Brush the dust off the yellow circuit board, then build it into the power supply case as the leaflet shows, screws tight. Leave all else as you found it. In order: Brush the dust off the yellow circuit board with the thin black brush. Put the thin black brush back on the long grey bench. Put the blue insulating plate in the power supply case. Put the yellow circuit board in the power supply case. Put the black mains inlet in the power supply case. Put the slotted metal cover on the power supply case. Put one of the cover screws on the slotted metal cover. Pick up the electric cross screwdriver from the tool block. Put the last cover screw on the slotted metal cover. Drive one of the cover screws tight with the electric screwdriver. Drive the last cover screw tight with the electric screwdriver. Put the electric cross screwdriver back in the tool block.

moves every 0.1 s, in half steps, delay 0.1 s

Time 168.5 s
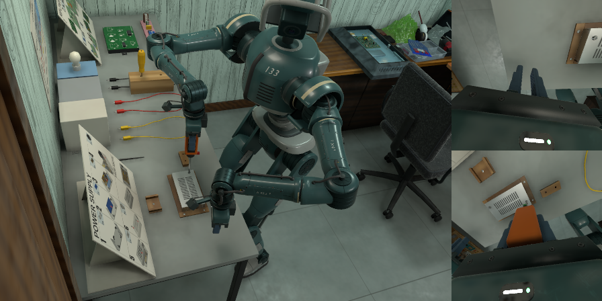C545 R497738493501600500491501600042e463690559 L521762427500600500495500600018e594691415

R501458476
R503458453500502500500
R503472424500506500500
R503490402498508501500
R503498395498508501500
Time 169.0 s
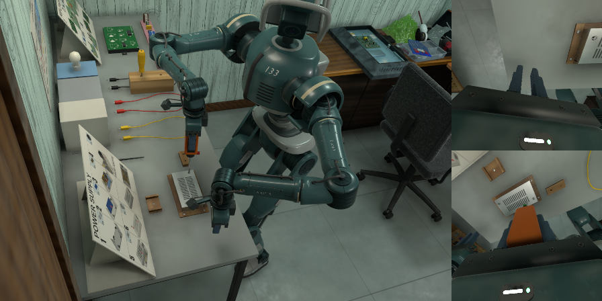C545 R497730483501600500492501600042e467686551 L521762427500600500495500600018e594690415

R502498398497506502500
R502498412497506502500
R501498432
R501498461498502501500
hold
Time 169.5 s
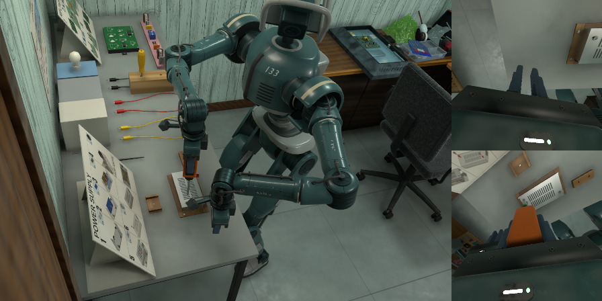C545 R498730459501600499498501600042e482685533 L521762427500600500495500600018e594690415

hold
hold
hold
R500498500
hold
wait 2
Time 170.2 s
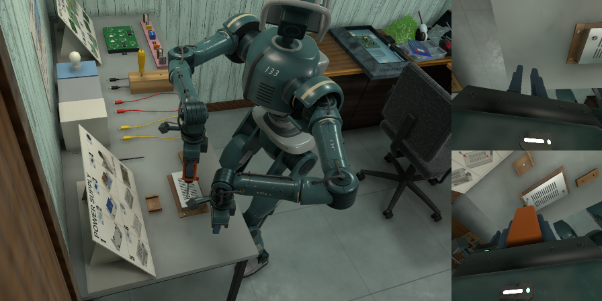C545 R498730457500600498498502600042e484685532 L521762427500600500495500600018e594690415

hold
R500498500
hold
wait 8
R498514501
R499530503502500499500e496510505
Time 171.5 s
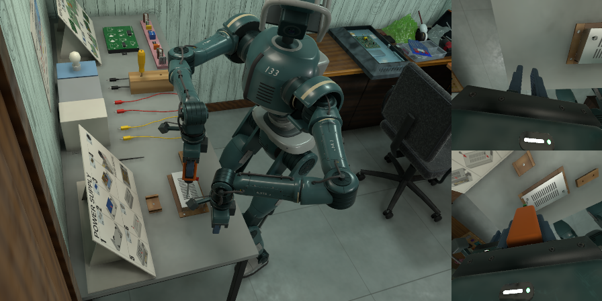C545 R498730457500600498498502600042e484685532 L521762427500600500495500600018e594690415

R499532503
R500520500
R500508500
hold
R501498502
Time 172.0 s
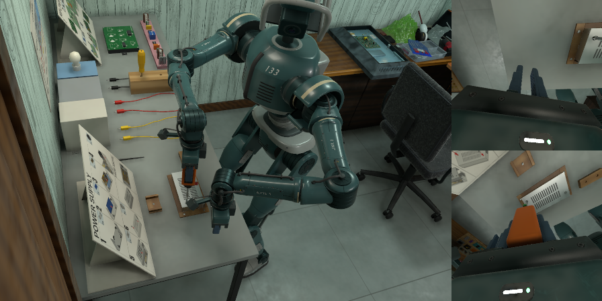C545 R497736458501600499498501600042e483687532 L521762427500600500495500600018e594690415

hold
hold
hold
R500502500
R500506500
R500510500
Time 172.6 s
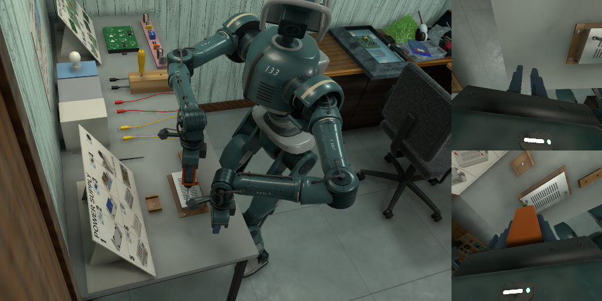C545 R497736458501600499498501600042e483687532 L521762427500600500495500600018e594690415

R500514500
hold
hold
hold
hold
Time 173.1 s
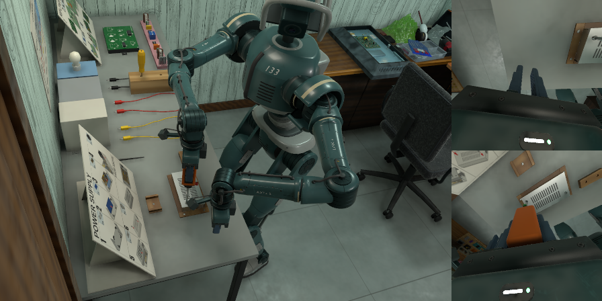C545 R497736458500600499498501600042e483687532 L522762427500600500495500600018e594690415

hold
R500514500
hold
hold
R499514498
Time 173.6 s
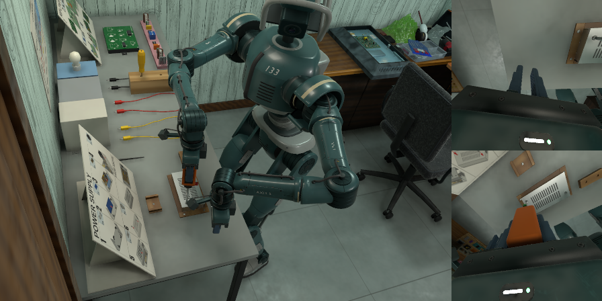C545 R497737458500600499498501600042e483687532 L522762427500600500495500600018e594690415

hold
hold
R500514500
hold
hold
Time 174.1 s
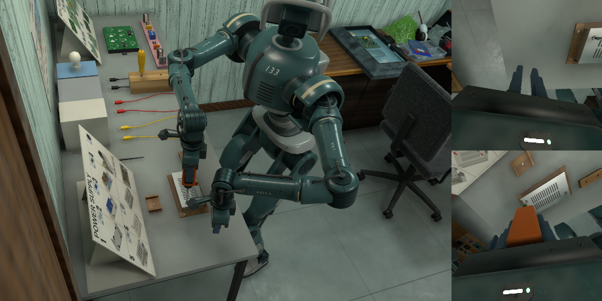C545 R497737458500600499498501600042e483688532 L522762427500600500495500600018e594690415

hold
hold
R500514500
hold
hold
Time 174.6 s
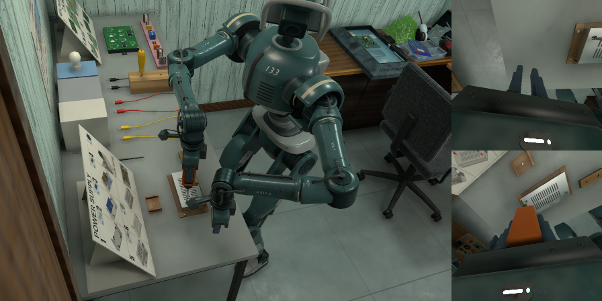C545 R497737458500600499498501600042e483688532 L522762427500600500495500600018e594690415

hold
hold
hold
hold
hold
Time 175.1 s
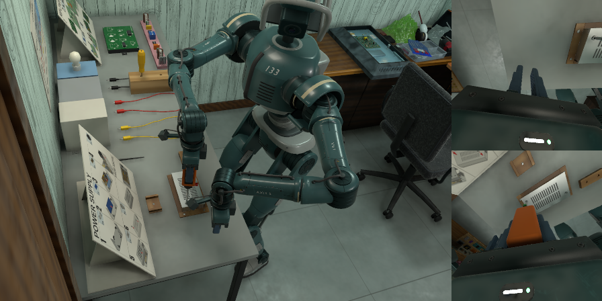C545 R497737458500600499498501600042e483688532 L522762427500600500495500600018e594690415

hold
hold
hold
R499512498
R499514498
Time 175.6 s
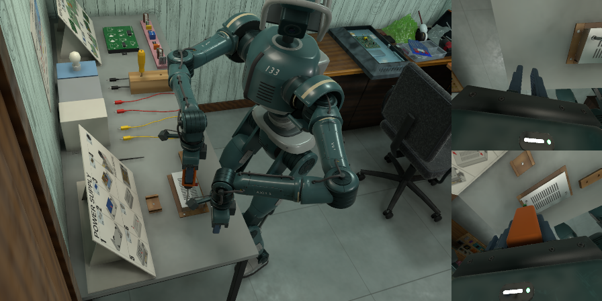C545 R497737458500600499498501600042e483688532 L522762427500600500495500600018e594690415

hold
R500512500
hold
hold
R500514500
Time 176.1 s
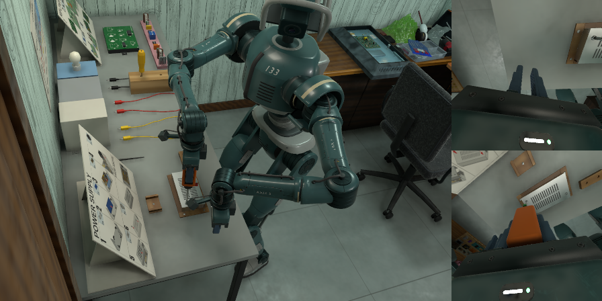C545 R497737458500600499496501600042e483688532 L521762427500600500495500600018e594690415

hold
hold
hold
hold
hold
R499516498
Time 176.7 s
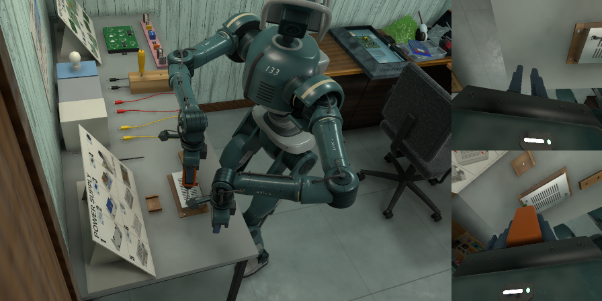C545 R498737458500600499496501600042e483688532 L522762427500600500495500600018e594690415

hold
hold
hold
hold
hold
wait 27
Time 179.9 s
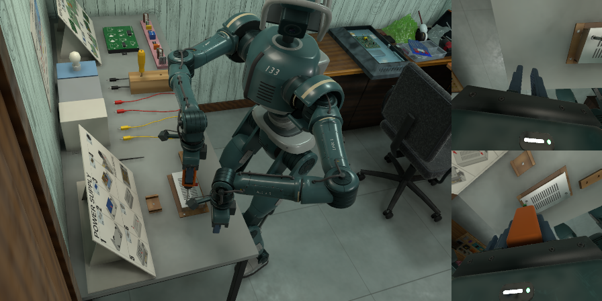C545 R497737458500600499497501600042e483688532 L522762427500600500495500600018e594690415

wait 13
R500510500499498498500
R498506501499492498500
R500506500502488499500
R500502500500488500500
R500490500
R500472500
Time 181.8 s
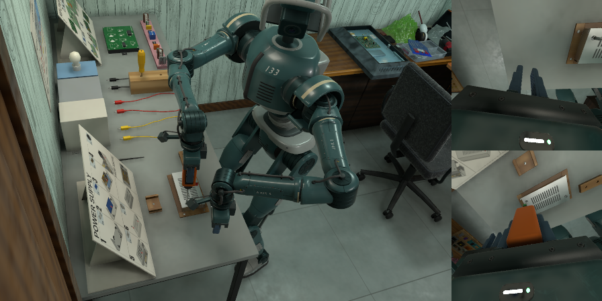C545 R497737458500600499490501599042e483688532 L521762427500600500495500600018e594690415

R500444500
R499428506
R491438534500508500500
R483458569500518500500
R476478595502524499500e431496577
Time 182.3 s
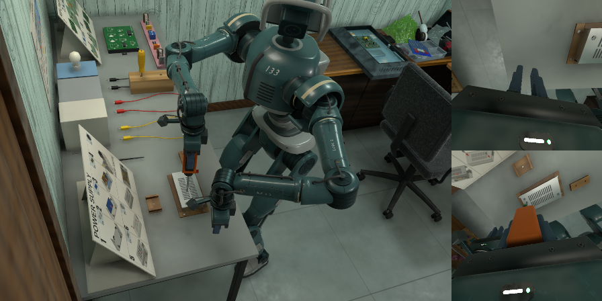C545 R496724462500600498493502600042e481682534 L522762427500600500495500600018e594690415

R473488604502524499500e432500586
R474494606502526499500e438504591
R474494606502526499500e446502593
R473496609503526501500e453486600
R472496607503526501500e462480602
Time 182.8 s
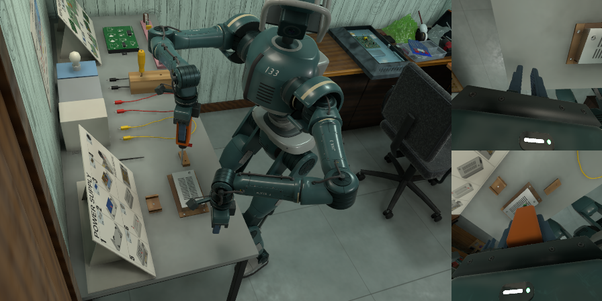C545 R490721489500600498516502599042e464682556 L521762427500600500495500600018e595691415

R475496607502526499500e468488607
R475496607502526499500
R475496607500526500500
R477496606500526500500
R474496606502526499500
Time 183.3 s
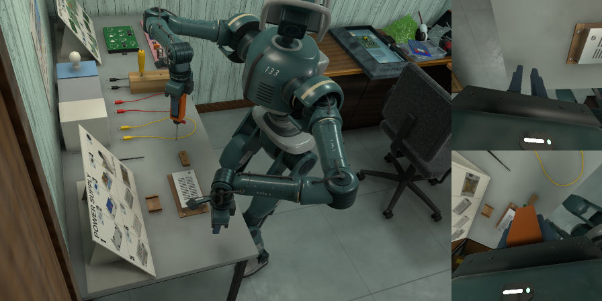C545 R483720517500600498539502592042e457680584 L521762427500600500495500600018e594690415

R474494606502528499500
R475494607502528499500
R473494609502526499500e530500622
R473494609502526499500
R474494606500526500500
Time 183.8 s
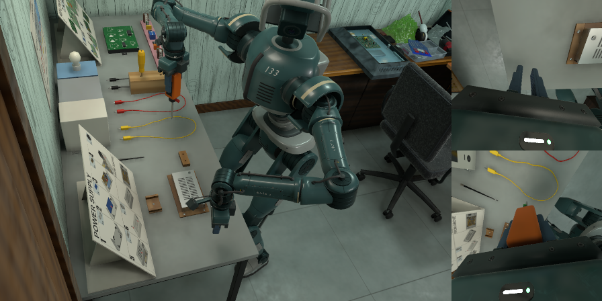C545 R476719545500600498560502580042e460682615 L521762427500600500495500600018e595690415

R474494606500526500500
R474494606502526499500
R475494605502526499500
R475496605503526501500
R474496606500526500500
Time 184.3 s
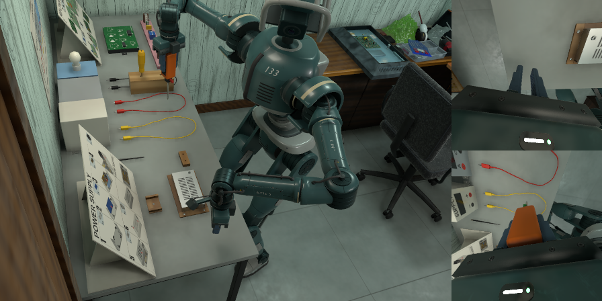C545 R469718573500600498577501564042e476685643 L521762427500600500495500600018e595691415

R474494606500526500500
R475494607500526500500
R475494605503526501500
R475496605503526501500
R474498603500524500500
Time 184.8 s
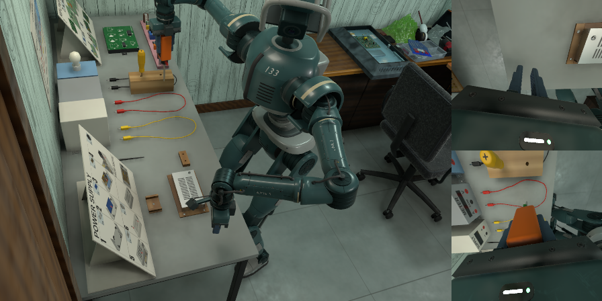C545 R463717601499600498590501544042e499687661 L521762427500600500495500600018e595691415

R474504603500524500500
R478512594500524500500e561482517
R485526560501516502500e548470511
R494534528
R499524506
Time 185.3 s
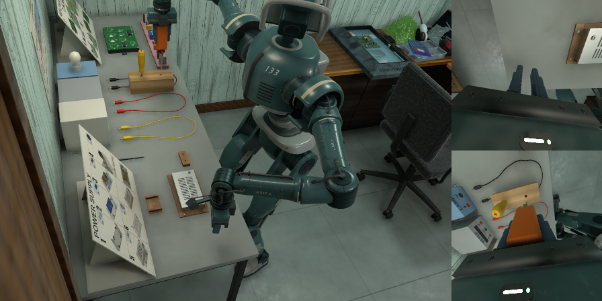C545 R457722623499600498596502527042e516684667 L521762427500600500495500600018e594690415

R498508501500500500500
hold
hold
hold
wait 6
R498510504502500499500
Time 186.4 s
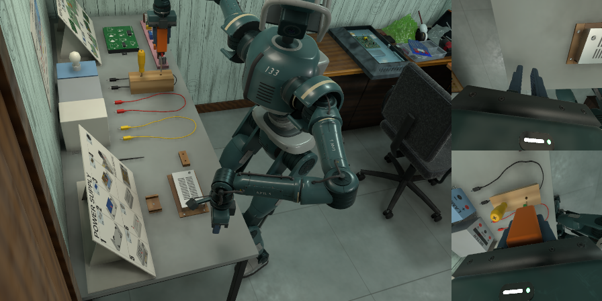C545 R457724624499600498596502527042e518684667 L521762427500600500495500600018e594690415

R498522508503500501500
R498526508
R501524504
R500526500
R502530499
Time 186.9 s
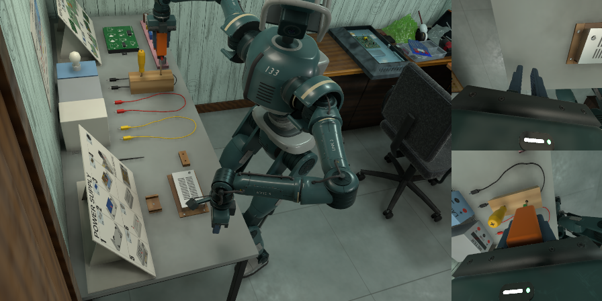C545 R457730625499600500596501527042e519683667 L521762427500600500495500600018e594690415

R502534499
R500538500
R500542500
R501540497500500500500
R502532499
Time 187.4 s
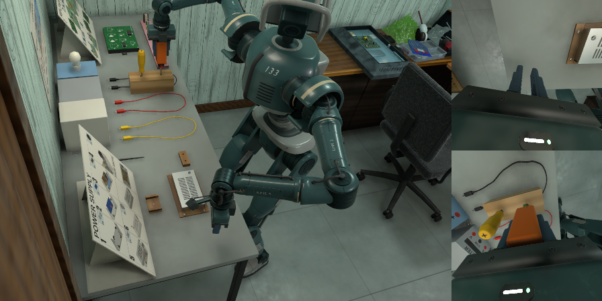C545 R457740625499600500596501527042e520682667 L521762427500600500495500600018e594690415

R502522499500500500516
R500510500
hold
R500500500
hold
